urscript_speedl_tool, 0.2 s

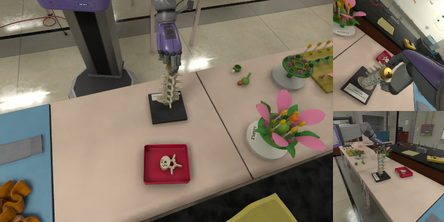R 46 487 489, -1 100 0, 23 1 -97, 45, tips 14 18 121, 24 78 123, 6 78 123, -8 29 73, -18 31 64. Base. Camera 1551, 5 86 51, 100 -6 0

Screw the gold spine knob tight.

speedl(in_tool([0.001, -0.003, 0.002, -0.01, -0.02, -2.07]), a=5)
rq_move(135)
set_thumb([0.004, 0.002, 0.005])
set_index([0.000, 0.000, 0.000])
set_middle([0.000, 0.000, 0.000])
set_ring([0.001, 0.006, 0.014])
set_little([0.003, 0.000, 0.008])
set_base([0.000, 0.000, 0.00])
